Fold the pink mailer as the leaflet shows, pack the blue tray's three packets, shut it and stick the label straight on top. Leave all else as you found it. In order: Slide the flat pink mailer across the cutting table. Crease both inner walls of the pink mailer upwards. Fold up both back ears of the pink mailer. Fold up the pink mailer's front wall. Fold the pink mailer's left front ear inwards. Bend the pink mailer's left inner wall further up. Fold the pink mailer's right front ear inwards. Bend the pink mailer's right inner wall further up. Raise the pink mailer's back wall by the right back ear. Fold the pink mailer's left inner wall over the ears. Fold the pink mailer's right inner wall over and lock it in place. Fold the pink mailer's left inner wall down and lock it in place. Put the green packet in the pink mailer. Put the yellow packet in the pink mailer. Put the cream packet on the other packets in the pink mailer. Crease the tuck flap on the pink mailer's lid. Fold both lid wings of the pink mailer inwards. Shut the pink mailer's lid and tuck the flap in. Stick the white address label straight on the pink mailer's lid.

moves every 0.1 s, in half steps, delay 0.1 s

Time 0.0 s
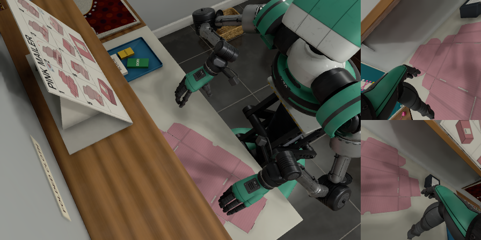C559 R516725407501600500407501463096t515488623i521606624m504606625r487607622l472604602e527710494 L550736320501600500593499537096t515512623i521394624m504394625r487393622l472396602e631746327

hold
R473516490502490499500 L510510493502494499500
R432540473503472496500 L525524482503484496500
R397558460504460494500 L535538475504476494500
R386564456504456494500 L536542474504474494500
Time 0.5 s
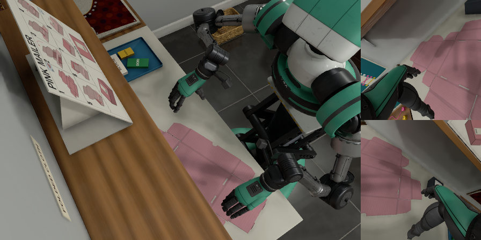C559 R508730404503600502412503452096t515488623i521606624m504606625r487607622l472604602e527710495 L553739318502600501590497544096t515512623i521394624m504394625r487393622l472396602e634747329

R385564457503456496500 L536542474504474494500
R386564456503456496500 L536544474504476494500
R389566453503460496500 L531546477504480494500
R395568446501466497500 L524552480502484495500
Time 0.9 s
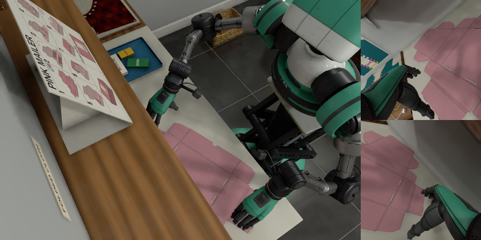C559 R485743395506600507431509428096t515488623i521606624m504606625r487607622l472604602e526713490 L560748313506600505581492559096t515512623i521394624m504394625r487393622l472396602e642749333

R405572434500476500500 L517556485503488496500
R417576422501486502500 L511558490501492497500
R445560435 L506544493
R475530465499498503500 L503522496500498500500
